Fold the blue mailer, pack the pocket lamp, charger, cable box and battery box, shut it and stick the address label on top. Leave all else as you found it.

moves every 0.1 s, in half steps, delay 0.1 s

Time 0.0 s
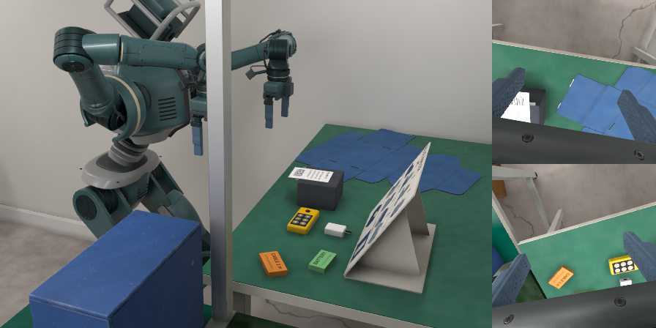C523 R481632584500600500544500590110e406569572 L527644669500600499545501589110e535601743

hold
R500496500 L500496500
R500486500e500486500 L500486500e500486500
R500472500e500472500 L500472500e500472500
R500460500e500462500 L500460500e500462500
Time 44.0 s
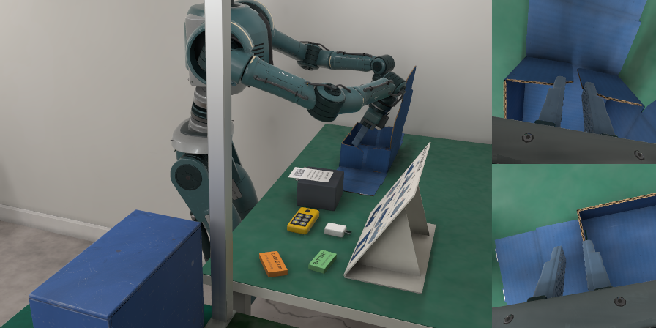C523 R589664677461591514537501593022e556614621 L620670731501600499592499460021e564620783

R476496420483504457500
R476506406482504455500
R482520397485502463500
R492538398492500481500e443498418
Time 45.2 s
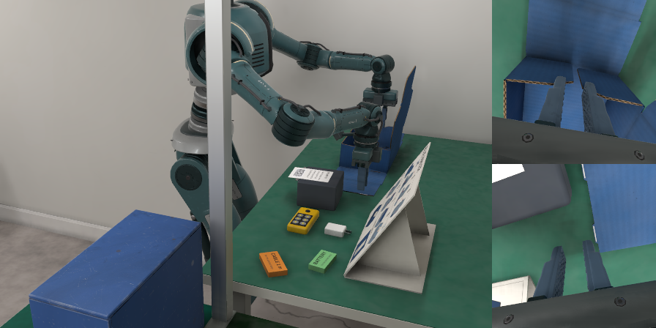C523 R585680627500600500540500592022e530615578 L620670731501600499592499460021e564620783

R502522500
R500540500
R500542500
R502530502
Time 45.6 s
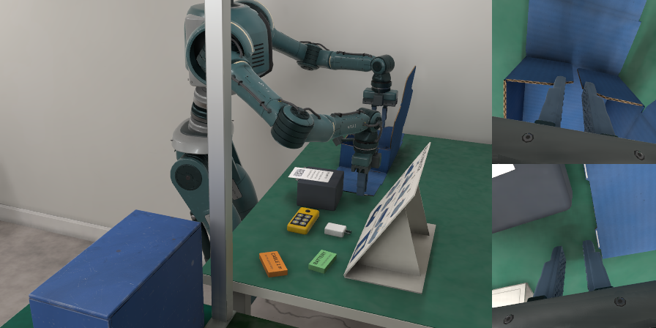C523 R585685627500600500540500592022e530617578 L620670731501600499592499460021e564620783

R502520502
R502514500
hold
R502504500
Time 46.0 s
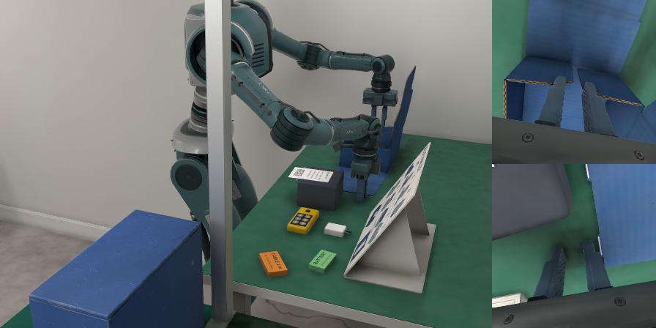C523 R585689627500600500540500592022e530619579 L620670731501600499592499460021e564620783

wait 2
R503502508
R505502514
R507500515
R507500513
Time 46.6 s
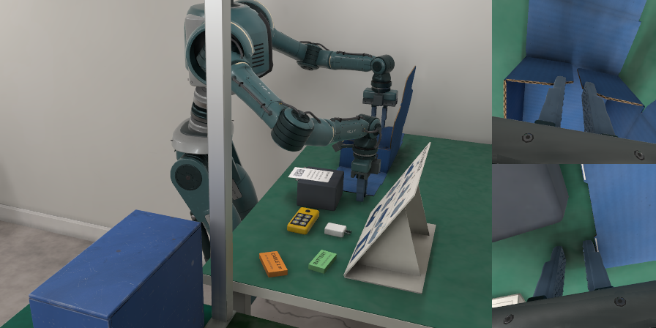C523 R585689628500600500540500592022e530619580 L620670731501600499592499460021e564620783

R505494510
R505486510e506488500
R505474512
R507466513
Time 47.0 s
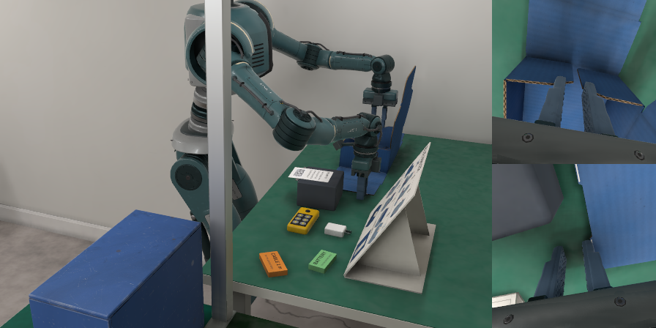C523 R586688629499600499540501591021e531618581 L620670731501600500592499460021e564620783

R510458521
R512454527
R517454537
R518462545
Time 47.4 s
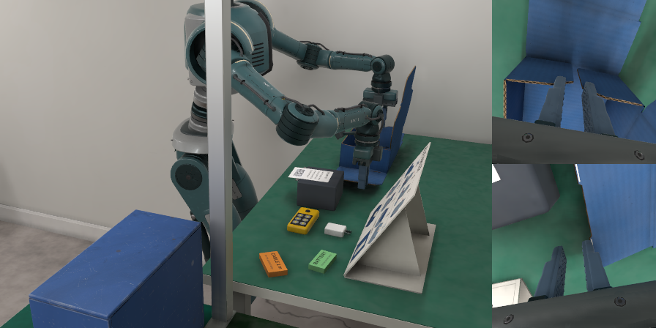C523 R587679631499600498540502591021e533615581 L620670731501600500592499460021e564620783

R515478559502500496500
R508500572499498492500
R498512580499498490500
R497504562497500488500
